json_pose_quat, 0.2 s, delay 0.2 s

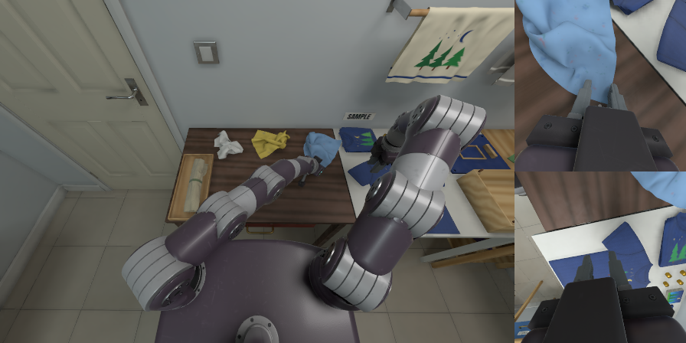R 461 -458 953, 0 0 -100, 100 -2 0, 30. L 563 -295 801, 47 -50 -73, -73 -68 0, 31. Base. Head 0 57. Camera 13 -3 1616, 54 0 -84, 0 -100 0
{"right": {"position": [0.461, -0.458, 0.953], "rotation": [0.002, 0.713, 0.701, 0.000], "gripper": 0.030}, "left": {"position": [0.563, -0.295, 0.801], "rotation": [0.147, 0.853, -0.369, 0.339], "gripper": 0.031}, "base": [0.000, 0.000, 0.000], "head": [0.002, 1.001]}

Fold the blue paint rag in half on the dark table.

{"right": {"rotation": [0.001, 0.713, 0.701, 0.000]}, "left": {"position": [0.563, -0.295, 0.796], "gripper": 0.022}}
